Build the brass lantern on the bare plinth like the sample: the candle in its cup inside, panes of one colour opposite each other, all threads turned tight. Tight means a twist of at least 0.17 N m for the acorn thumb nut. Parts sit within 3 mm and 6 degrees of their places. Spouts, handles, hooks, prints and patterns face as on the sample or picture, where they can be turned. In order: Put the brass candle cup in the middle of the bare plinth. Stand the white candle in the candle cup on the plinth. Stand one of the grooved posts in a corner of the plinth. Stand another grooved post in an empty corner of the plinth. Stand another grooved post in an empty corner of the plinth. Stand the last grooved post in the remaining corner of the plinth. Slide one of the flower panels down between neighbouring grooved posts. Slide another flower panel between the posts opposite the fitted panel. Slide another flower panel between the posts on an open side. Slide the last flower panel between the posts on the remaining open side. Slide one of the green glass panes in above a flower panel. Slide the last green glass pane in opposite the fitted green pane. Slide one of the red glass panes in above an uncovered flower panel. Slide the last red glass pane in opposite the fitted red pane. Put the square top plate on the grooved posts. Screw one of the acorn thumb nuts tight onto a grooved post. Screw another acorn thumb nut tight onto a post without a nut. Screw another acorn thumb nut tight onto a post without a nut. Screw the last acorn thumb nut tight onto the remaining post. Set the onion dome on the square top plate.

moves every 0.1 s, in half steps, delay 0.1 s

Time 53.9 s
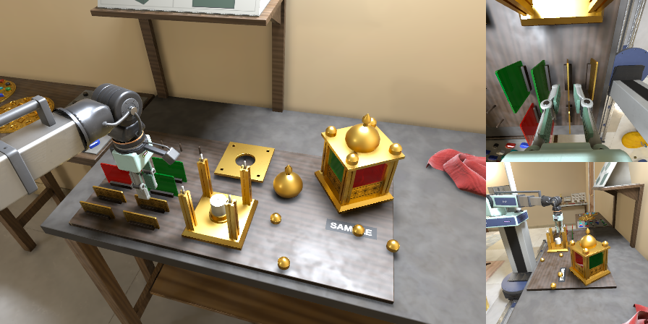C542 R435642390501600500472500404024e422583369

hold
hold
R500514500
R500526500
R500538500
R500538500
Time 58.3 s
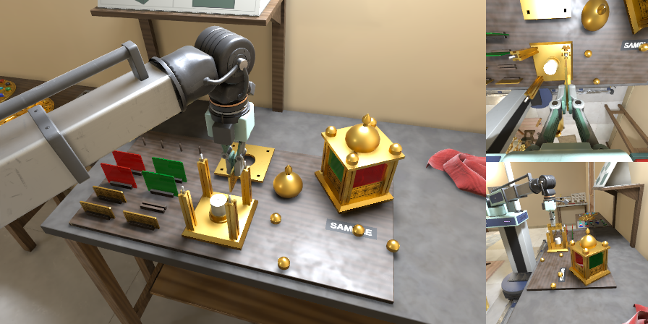C542 R489614374499600500596501472002e471559358

R500544500
R500550500
R500572500
R500594500
R500610500
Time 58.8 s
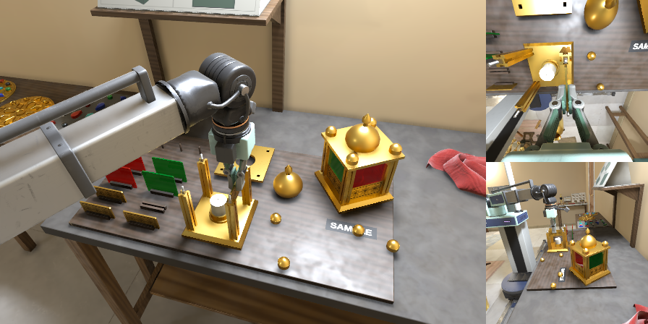C542 R490627374500600500596500472002e471571358

R500608500
R500588500
R500562500
R500534500
hold
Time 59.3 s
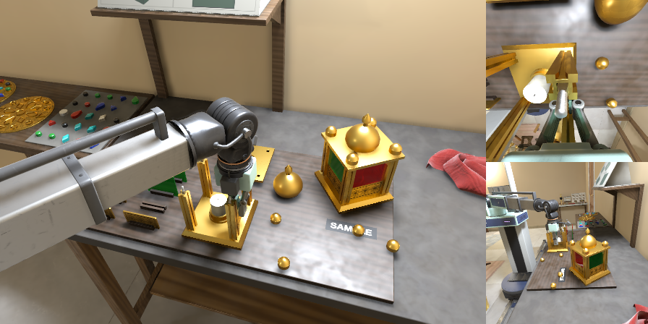C542 R490644374500600500596501472002e471584358

hold
hold
R500502500500500500510
R500502500500500500509
hold
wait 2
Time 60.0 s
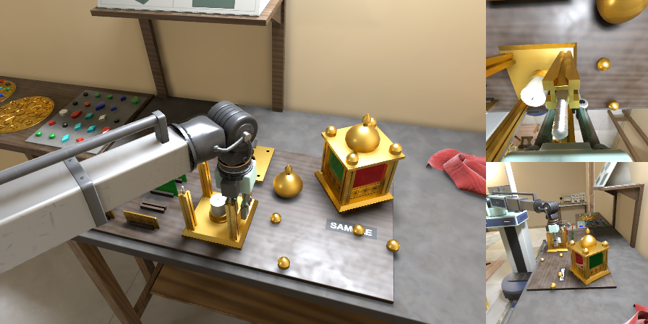C542 R490645374500600500596500472015e471586358

hold
hold
hold
R500484500
R500466500
R496432500500502500500
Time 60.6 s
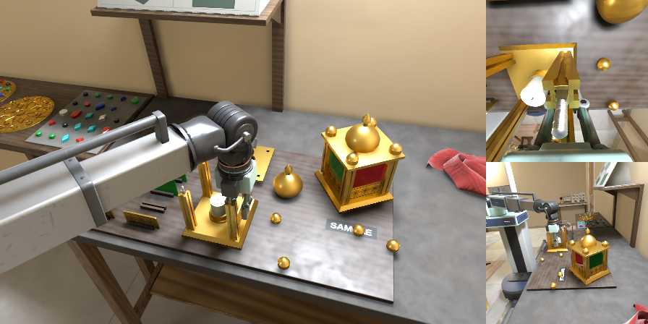C542 R490645374500600500596500472015e471586358

R492404499500508500500
R480378500500530500500
R466368501500552500509
R439374504500572500500
R413392505500582500500
